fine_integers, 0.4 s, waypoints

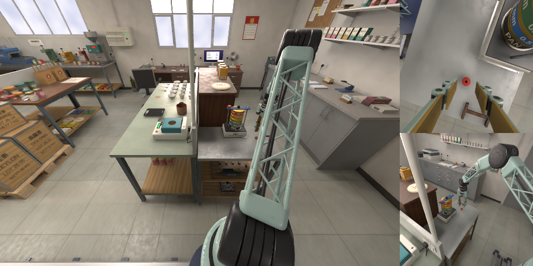R 410 -824 85, 0 1 -100, 87 -48 -1, 52. Base. Camera 45 155 805, 59 -50 -63, -65 -76 0
40976,-82409,8532,-26986,-15904,0,5194,0,0,0

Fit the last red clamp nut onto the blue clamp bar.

40950,-82432,3128,-26697,-16554,-32,5195,1,-3,1
